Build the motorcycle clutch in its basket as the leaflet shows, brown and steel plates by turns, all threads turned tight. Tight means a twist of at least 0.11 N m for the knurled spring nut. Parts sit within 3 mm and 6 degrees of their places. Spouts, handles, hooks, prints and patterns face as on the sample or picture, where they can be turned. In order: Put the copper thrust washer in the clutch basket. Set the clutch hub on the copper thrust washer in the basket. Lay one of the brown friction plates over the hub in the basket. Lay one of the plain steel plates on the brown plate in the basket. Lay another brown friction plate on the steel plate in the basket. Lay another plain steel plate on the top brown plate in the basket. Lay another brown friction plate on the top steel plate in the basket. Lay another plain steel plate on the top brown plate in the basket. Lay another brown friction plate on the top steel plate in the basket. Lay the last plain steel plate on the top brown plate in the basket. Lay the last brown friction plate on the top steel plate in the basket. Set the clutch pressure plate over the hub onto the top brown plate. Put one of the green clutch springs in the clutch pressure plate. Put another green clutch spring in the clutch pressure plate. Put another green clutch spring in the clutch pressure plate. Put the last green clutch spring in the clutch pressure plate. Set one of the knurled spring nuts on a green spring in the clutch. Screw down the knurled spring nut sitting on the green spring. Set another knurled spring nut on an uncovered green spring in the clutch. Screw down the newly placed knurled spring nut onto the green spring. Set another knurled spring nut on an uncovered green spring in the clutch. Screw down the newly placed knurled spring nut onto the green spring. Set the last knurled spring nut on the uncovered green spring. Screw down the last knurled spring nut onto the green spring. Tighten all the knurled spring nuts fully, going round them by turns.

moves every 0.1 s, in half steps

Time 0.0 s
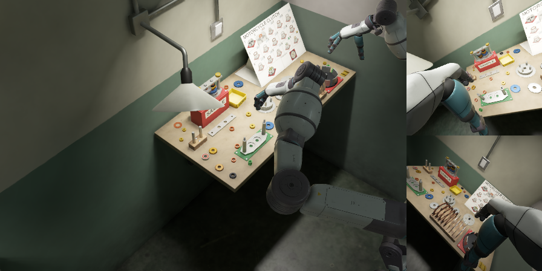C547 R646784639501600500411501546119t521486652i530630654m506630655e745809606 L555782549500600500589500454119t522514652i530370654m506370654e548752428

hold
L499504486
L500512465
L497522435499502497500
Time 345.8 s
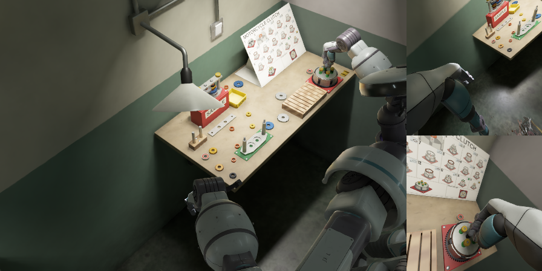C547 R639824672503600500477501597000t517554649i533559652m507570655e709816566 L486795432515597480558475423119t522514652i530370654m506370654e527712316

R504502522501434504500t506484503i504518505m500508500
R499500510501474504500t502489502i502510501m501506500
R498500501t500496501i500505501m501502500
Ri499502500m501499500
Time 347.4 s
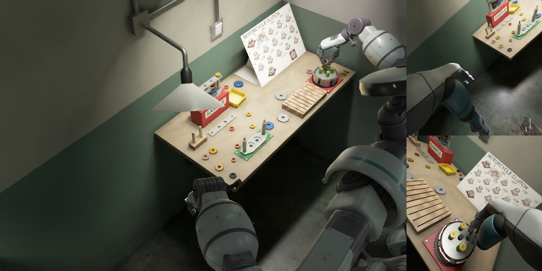C547 R639827681502600501406501533001t521546653i534566655m509568654e717796579 L486795432515597480558475423119t522514652i530370654m506370654e527712316

R502522507498484501500t500503500m500496500
R502528501498504501500t500503500
R502534499498520499500t500504500e501526482
R502534499498548499500e498554462
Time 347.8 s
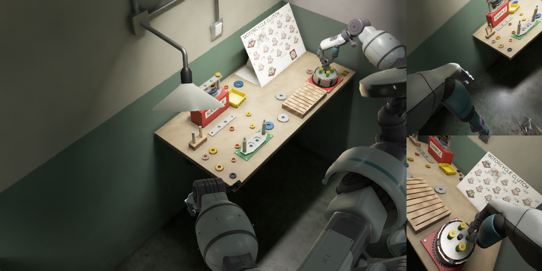C547 R639828682501600501408500540000t522548653i534565655m509564653e717795580 L486795431515597480558475423119t522514652i530370654m506370654e527713316

R502534499498576499500t500505499i499497499m500500501e504564451
R502534499498588499500t502516494i498492497m500495498e505556452
R502534499498590499500t503526489i497487494m499490495e494552461
R501534498498592499500t504527488i497487494m499489495e473552470
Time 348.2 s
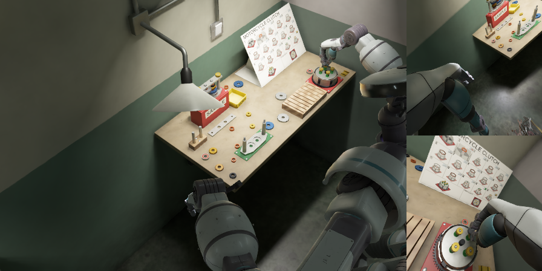C547 R640829682500600501451500587000t520552652i534562654m509563652e717805572 L486796431515597480558475423119t522514652i530370654m506370654e527713316

R500532500498598499500t504525489i496486494e452554480
R500532500498604499500i496487495
R498532499498606499500
R498530499499596498500
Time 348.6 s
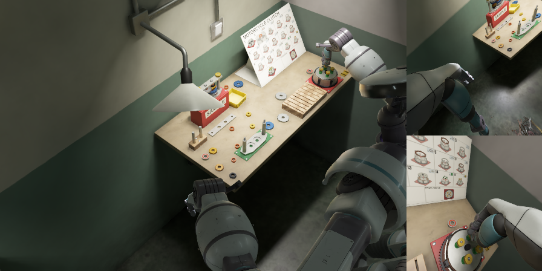C547 R639829681499600500523500597000t519553651i534559654m509563651e703815571 L486795431515597480558475423119t522514652i530370654m506370654e527713316

R498530501499558496500
R499524502t505523490i496490495
R502508501e511488505
R504492501e516482509
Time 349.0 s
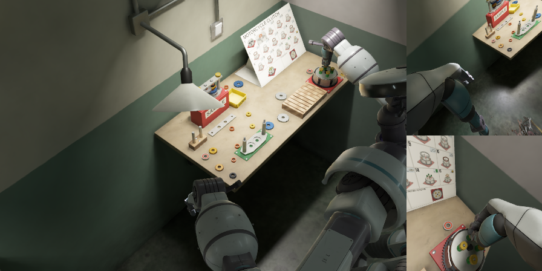C547 R639828681501600500538500593000t520553651i533560654m509563652e696815573 L486795432515597480558475423119t522514652i530370654m506370654e527713316

R504474501e507484510
R504462501
R502470499i497490495
hold
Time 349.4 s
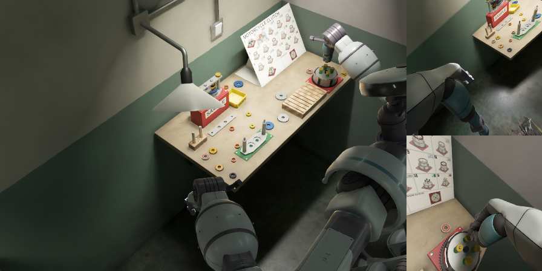C547 R640823681501600500538499592000t520553651i533560653m509563652e697812575 L486795432515597480558475423119t522514652i530370654m506370654e527712316

hold
hold
hold
hold
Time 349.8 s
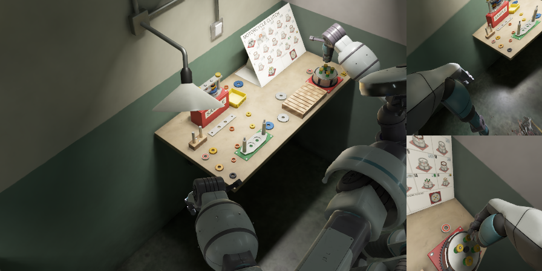C547 R639823682501600500538500592000t520554651i533560653m509563652e697812575 L486795432515597480558475423119t522514652i530370654m506370654e527712316

R498500499i497491495
R498500499t504515493i498495497m499494497
Rt503508496i499498499m499498499
Rt503500499i501501501m499502501
R500500500t502496500i501503501m499503502
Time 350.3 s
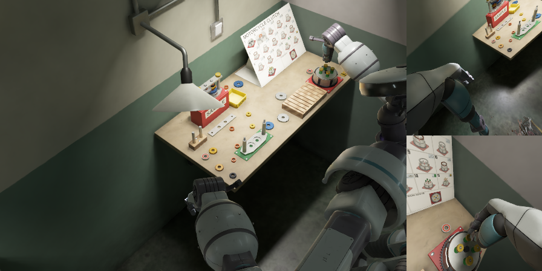C547 R639823682501600500538500592000t521553651i534562654m508564652e697812575 L486795432515597480558475423119t522514652i530370654m506370654e527712316

Rm500503502
R495502495500468500500
R489508488500422500500t501500500m501500500
R488508484500396500500t502511497i499494498m500494497
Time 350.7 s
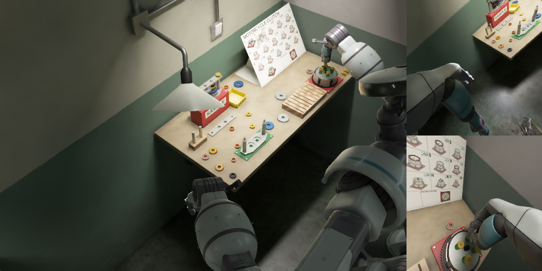C547 R638824680502600500513500599000t522550651i534565654m508566654e704811573 L485795432515597480558475423119t522514652i530370654m506370654e527712316

R488506482499390502500t500494502i500502501m500502501
R488506484499392504500t500494502i500501501m500500501
R487506486499398504500t500496502
R487506488499402504500t500500501m501499500
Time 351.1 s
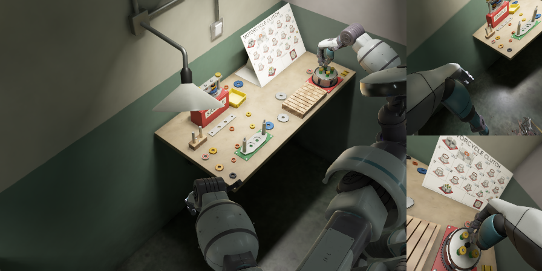C547 R635825677502600500438501579000t522546653i535565655m508566655e718803573 L486795432515597480558475423119t522514652i530370654m506370654e527712316

R487506488499404502500e499468527
R489508488499412504500t499503500
R493516494497446503500t499503500
R498524499t500502499i499497499m500498499
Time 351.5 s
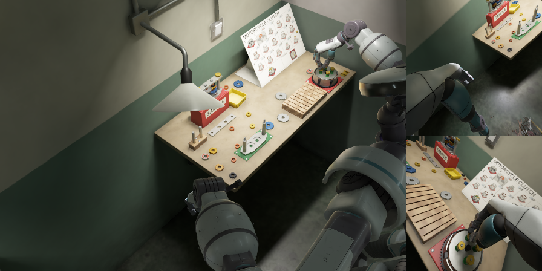C547 R633827674501600501405501531000t522549653i534565655m509565655e716798578 L486795432515597480558475423119t522514652i530370654m506370654e527712316

R500528500498504499500t501512496i498492497m499493497
R502532499498518499500t503522491i496488495m499489495
R502532499498548499500t503526489i496487494m498488495
R502532499496576499500i496487495
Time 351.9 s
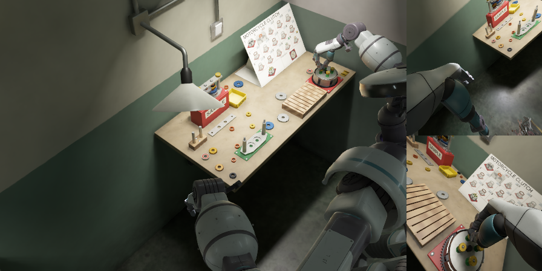C547 R632829675501600501411500546000t520550652i533561654m509563652e718800576 L485795431515597480558475423119t522514652i530370654m506370654e527712316

R503532497496588499500i497488495e506546458
R504532499498592499500e486554463
R504532501498594499500m501490496e465556469
R502532501498602499500e443558480
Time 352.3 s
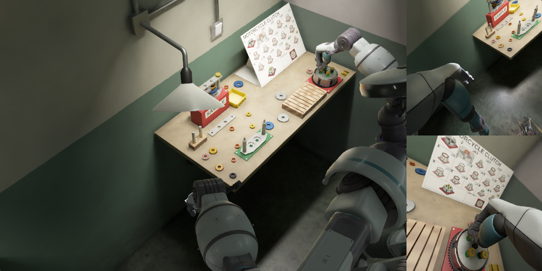C547 R632829674501600500458500591000t518552652i533558653m506562652e715809570 L486796431515597480558475423119t522514652i530370654m506370654e527713316

R502532501498608499500e420556490
R503530503498610499500
R503530503499594498500
R502530499499554498500
